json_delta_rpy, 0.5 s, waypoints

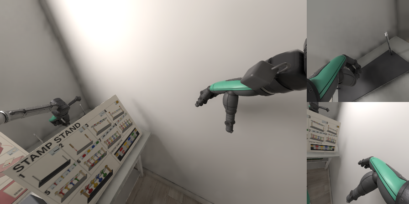R 384 -128 344, 1 1 -100, 87 50 1, 96, tips 15 -12 123, 21 106 124, 4 106 125, -13 107 122, -28 104 102. L 498 633 56, 1 0 -100, -21 -98 0, 0, tips 16 -57 113, 25 -54 122, 5 -48 116, -10 -43 56, -22 -42 51. Base. Head 9 31. Camera 122 12 564, 80 13 -58, 15 -99 -1

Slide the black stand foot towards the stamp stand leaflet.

{"right": {"position": {"x": 0.6, "y": 1.2, "z": 0.0}, "rotation": {"roll": -0.1, "pitch": 0.0, "yaw": 0.0}}, "left": {"position": {"x": 0.6, "y": 0.8, "z": -0.8}, "rotation": {"roll": 0.0, "pitch": 0.1, "yaw": 0.0}, "grip": 0.03, "thumb": {"thumb_x": -2.0, "thumb_y": 17.0, "thumb_z": 11.0}, "index": {"index_x": -0.7, "index_y": -2.0, "index_z": 3.3}, "middle": {"middle_x": 1.7, "middle_y": -9.2, "middle_z": 8.7}, "ring": {"ring_x": 0.0, "ring_y": 3.2, "ring_z": 10.1}, "little": {"little_x": 1.0, "little_y": 3.1, "little_z": 9.1}}, "base": {"forward": 0.0, "left": 0.2, "turn_left": 0.0}, "head": {"pan": -0.1, "tilt": 0.0}}
